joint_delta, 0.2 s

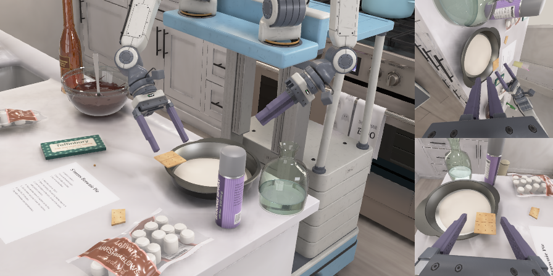R joints -28 67 73 81 41 56, 763 249 88, 5 76 -64, 100 -6 0, 80. L joints 67 39 132 75 53 119, 567 379 148, 67 -40 -63, 67 -5 74, 13. Torso joints 865. Camera 1555 1169 738, -63 -63 -46, -72 69 5

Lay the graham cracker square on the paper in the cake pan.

R507502495492505504500
